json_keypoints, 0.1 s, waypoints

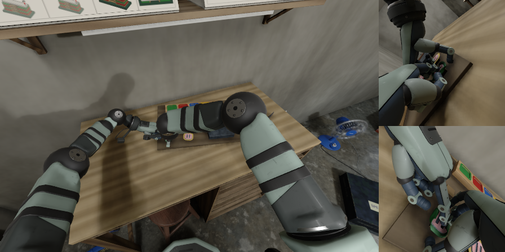R 580 24 9, 0 10 -100, 99 -16 -2, 35, tips 13 6 93, 13 72 94, 5 36 62, -9 34 56. L 597 77 2, -1 -30 -95, 9 95 -30, 0, tips 27 -65 80, 24 -100 98, 5 -34 54, -8 -32 49. Base. Head -8 48. Camera 130 -9 591, 66 -9 -74, -14 -99 0
{"right": {"points": [580.6, 12.4, 128.3, 553.3, 28.6, 9.3, 607.7, 19.8, 8.4], "thumb": [12.9, 6.4, 93.3], "index": [13.0, 71.9, 93.6], "middle": [5.2, 36.5, 62.2], "ring": [-8.5, 33.9, 55.5]}, "left": {"points": [598.4, 113.4, 116.6, 597.5, 86.9, -0.8, 595.7, 67.9, 5.2], "thumb": [27.1, -65.2, 79.7], "index": [24.2, -100.3, 98.3], "middle": [4.7, -33.7, 54.0], "ring": [-8.0, -31.7, 49.0]}, "base": [0.0, 0.0, 0.000], "head": [-0.139, 0.837]}

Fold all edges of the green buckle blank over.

{"right": {"points": [582.1, 12.4, 124.0, 557.1, 28.0, 5.4, 602.8, 21.1, 3.8], "thumb": [12.9, 13.4, 90.8], "index": [13.0, 65.5, 91.9], "middle": [5.2, 36.6, 62.0], "ring": [-8.5, 34.0, 55.2]}, "left": {"points": [598.1, 109.4, 110.0, 596.9, 86.0, -8.1, 595.2, 66.9, -2.6], "thumb": [27.0, -65.1, 79.7], "index": [24.5, -89.2, 102.2], "middle": [5.0, -33.9, 54.7], "ring": [-8.1, -31.8, 48.9]}, "base": [0.1, 0.0, 0.000], "head": [-0.146, 0.832]}
